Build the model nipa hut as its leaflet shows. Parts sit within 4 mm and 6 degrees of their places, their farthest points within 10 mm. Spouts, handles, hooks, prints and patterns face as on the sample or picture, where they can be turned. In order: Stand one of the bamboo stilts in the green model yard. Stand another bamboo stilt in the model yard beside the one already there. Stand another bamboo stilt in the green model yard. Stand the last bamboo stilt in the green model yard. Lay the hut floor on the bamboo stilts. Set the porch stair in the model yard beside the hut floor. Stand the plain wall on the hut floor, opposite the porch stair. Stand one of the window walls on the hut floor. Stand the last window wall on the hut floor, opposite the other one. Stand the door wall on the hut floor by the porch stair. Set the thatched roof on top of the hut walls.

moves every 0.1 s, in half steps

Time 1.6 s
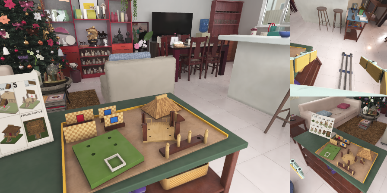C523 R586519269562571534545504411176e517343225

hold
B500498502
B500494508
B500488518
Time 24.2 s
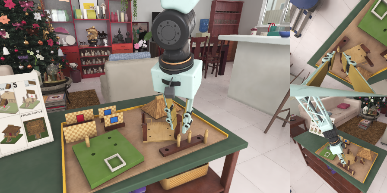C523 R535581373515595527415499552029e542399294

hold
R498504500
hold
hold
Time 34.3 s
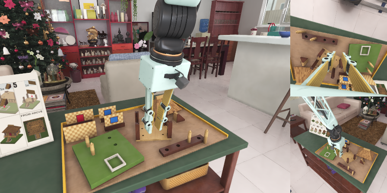C523 R513579372488598517413498450029e544399294

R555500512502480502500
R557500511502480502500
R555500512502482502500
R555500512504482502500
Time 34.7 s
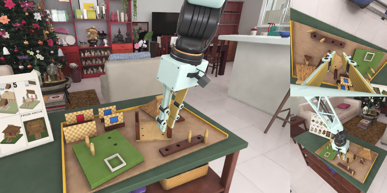C523 R525579374483597517421497438029e552399296

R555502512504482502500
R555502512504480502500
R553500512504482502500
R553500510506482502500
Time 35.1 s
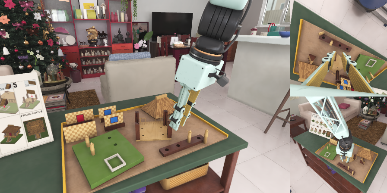C523 R536579377479596517430497428029e561399298

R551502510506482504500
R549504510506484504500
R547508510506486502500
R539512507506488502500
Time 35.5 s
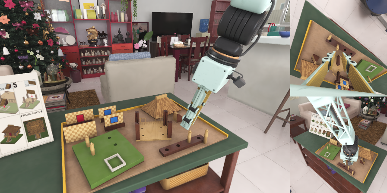C523 R546580378474595519439499421029e569400300

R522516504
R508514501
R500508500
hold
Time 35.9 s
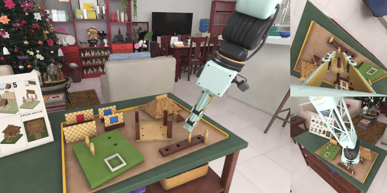C523 R548582379473594519441500420029e571401302

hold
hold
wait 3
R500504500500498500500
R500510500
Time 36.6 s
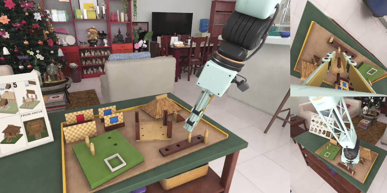C523 R548583379474595519441500419029e571401302

R500526500
R500538498
R500546500
R500540500
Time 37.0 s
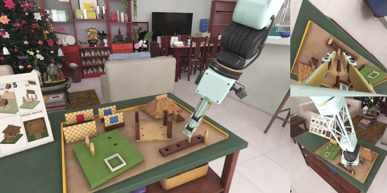C523 R548589379474595519441500419029e571405307

R500530500
R500516498
R500506498
hold
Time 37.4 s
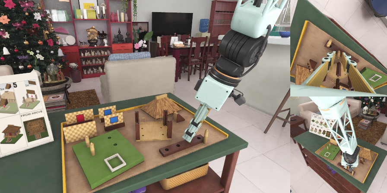C523 R548594379474595519441500419029e571408311

hold
R500500500500500500471
hold
hold
hold
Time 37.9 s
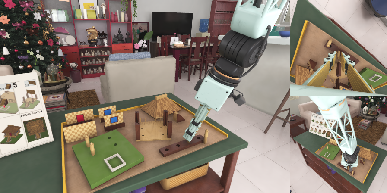C523 R548594379474595519441500419013e571408311

hold
hold
hold
hold
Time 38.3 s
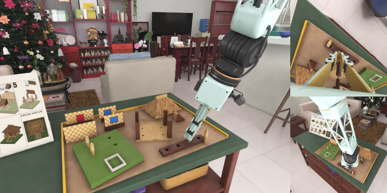C523 R548594379474595519441500419011e571408311

R500492500
R500480500
R500456500
R496434500
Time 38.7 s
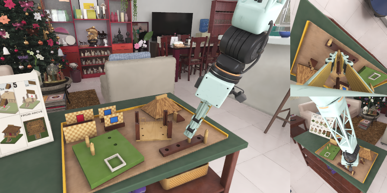C523 R548590379473594519441500419011e571405307

R480414500500498500500
R456410504500494500500
R426422506498488498500
R402442508498486498500
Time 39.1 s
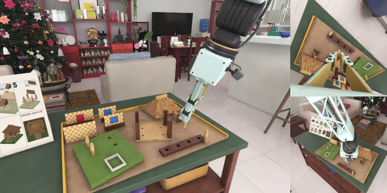C523 R540572379474595518444501417011e567397295

R386468509498484500500
R382486507500484504500
R380500508500482504500
R382502507500482504500
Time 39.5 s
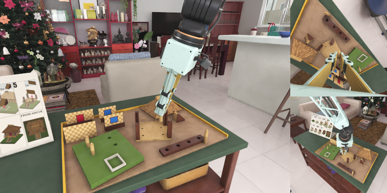C523 R517568381474595514454500411011e555397294

R380502508500482504500
R382500507500484506500
R380502508502484506500
R382508507502484506500
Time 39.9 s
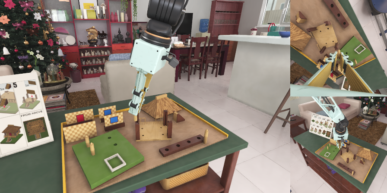C523 R493568382472595511464500407011e543401297

R386520507500484506500
R396536508500484506500
R420554506500488506500
R448566504502492506500
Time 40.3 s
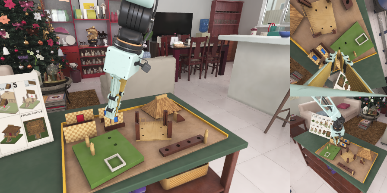C523 R472574384471595507474500403011e531409303

R476566502
R492556501
R500536498
R502520500
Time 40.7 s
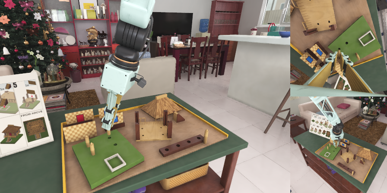C523 R469585384468594508476500403011e527414309

hold
hold
hold
hold
hold
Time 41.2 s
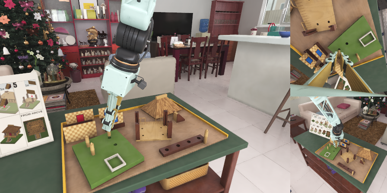C523 R469586384468594508476500403011e527415309

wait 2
R498504500
R498506500500500498500
R498510500
R500512500
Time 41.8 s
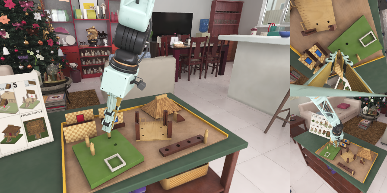C523 R469588384469595508476500403011e526416310

R500514500
R500514500
R500512500
R500514500
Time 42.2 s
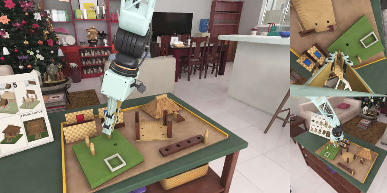C523 R469590384469595508476500403011e526417311

R500518500
R500524500
R500526500
R500526500
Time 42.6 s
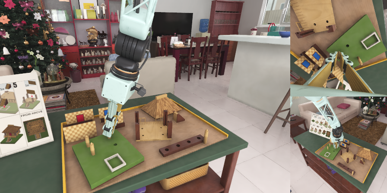C523 R469593384468595508476500403011e525419313

R500524500
R500526500
hold
hold
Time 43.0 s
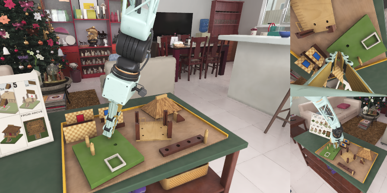C523 R469593384468594508476500403011e526419313

hold
R498514498
R498504498500500498514
R498502500
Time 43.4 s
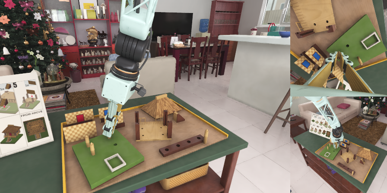C523 R469593384469595508476500403014e525419313

R500502500
R500500500
hold
hold
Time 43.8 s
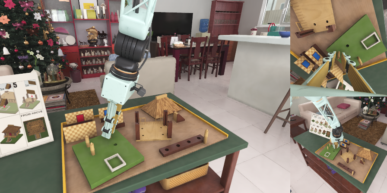C523 R469593384469595508476500403025e525419312

hold
R500490500500500500504
R500476500
R502450500
R508434499
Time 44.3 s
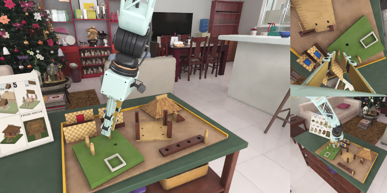C523 R469588384469595508476501403029e526416310

R530440500498504500500
R556462499498508500500
R584486497498512500500
R606494493500516500500
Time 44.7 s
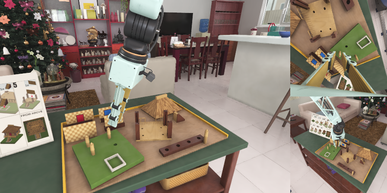C523 R479579383469595509471500404029e534409305

R616500497500518498500
R618500497498518498500
R616500497498516498500
R618502495498516496500
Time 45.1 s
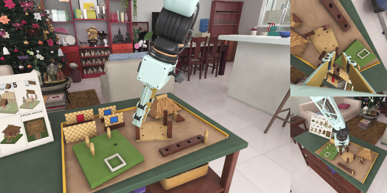C523 R503579383470594513459500409029e547405303

R618504495500516496500
R616502495500518496500
R618500495500518496500
R618502495498518496500
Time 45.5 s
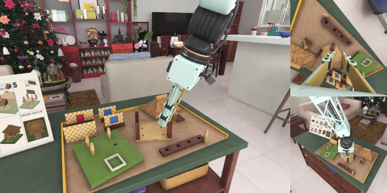C523 R527579382471594517449500414029e560401301

R618504495498518496500
R618502495500516498500
R614502495500516498500
R610502495500516496500
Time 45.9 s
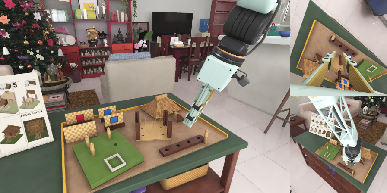C523 R551579381473594520439499421029e573400300

R584508495498514496500
R560512497500510496500
R530520500
R510518499
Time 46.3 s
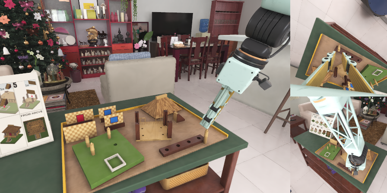C523 R564581380474594522433499425029e580400300

R500512500
R500506500
hold
hold
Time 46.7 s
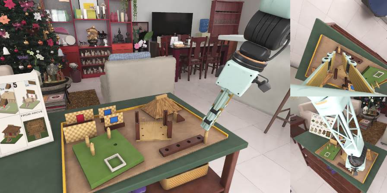C523 R564582380476594522433500425029e580401302

hold
hold
hold
R500504500
R500510500
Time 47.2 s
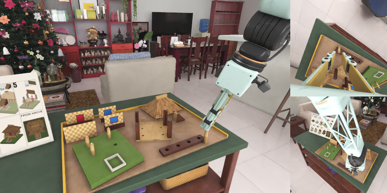C523 R564583380476595522433500425029e580401302

R500524500
R500536500
R500546500
R500542500
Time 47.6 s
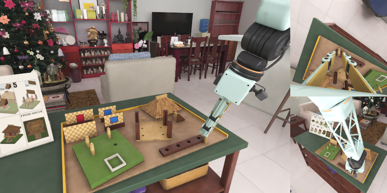C523 R564590380476595522434500425029e580405307

R500530498
R500516498
R500504500500500500500
hold
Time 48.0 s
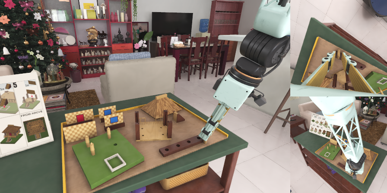C523 R564594380476595522434500425029e581407310

hold
R500500498500500500471
hold
hold
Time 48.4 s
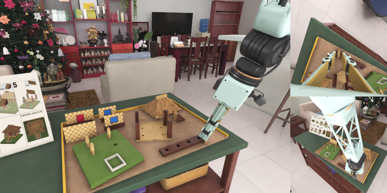C523 R564594380476595522434500425027e581407310

hold
hold
hold
hold
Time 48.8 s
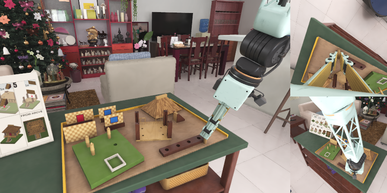C523 R564594380476595522434500425011e581407310

hold
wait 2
R500492500
R500480500
R500462500
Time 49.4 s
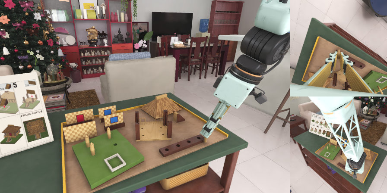C523 R564591380476595522433500425011e581406309

R496450500
R482456497498498500500
R462472497498494500500
R429490496500488500500
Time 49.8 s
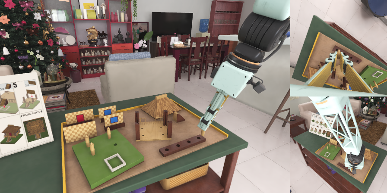C523 R559583380475595520435500424011e578402302

R405496494500484500500
R389500493500482500500
R385500491500482500500
R385498491500482502500
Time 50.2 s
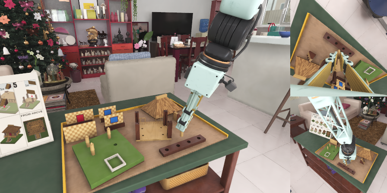C523 R536583378475595518445501416011e565402302

R387498491500482504500
R387500491498482504500
R385500491498482504500
R385498493500482504500
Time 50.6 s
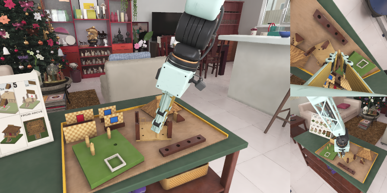C523 R513583376473595513456500410011e552403302

R387498493500482504500
R385498493500482506500
R387500491500482506500
R391500491500482506500
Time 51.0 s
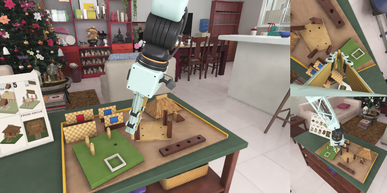C523 R490583374471595510468500405011e540406302

R401500492500484504500
R427504496500488504500
R456510498500492504500
R482516501
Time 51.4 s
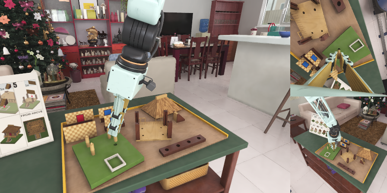C523 R477585373470595508475500403011e531408303

R496514500
R502510502
hold
hold
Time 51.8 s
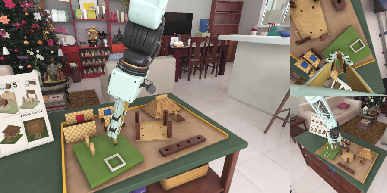C523 R477586373469595508475500403011e531410304

hold
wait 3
R500502500
R500506498498498502500
R500510498
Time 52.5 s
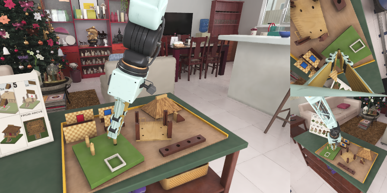C523 R477587373469595508475500403011e531410305

R500514500
R500514500
R500516500
R500518498
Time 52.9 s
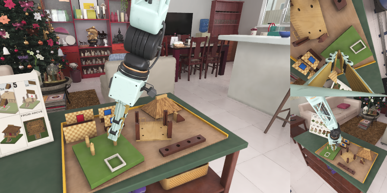C523 R477590373468594507476499403011e530412307

R500524498
R500528500
R500528500
R500524498
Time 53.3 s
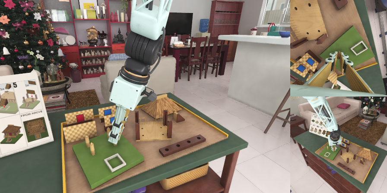C523 R477593374467594507476499403011e530414309

R500524498
hold
hold
hold
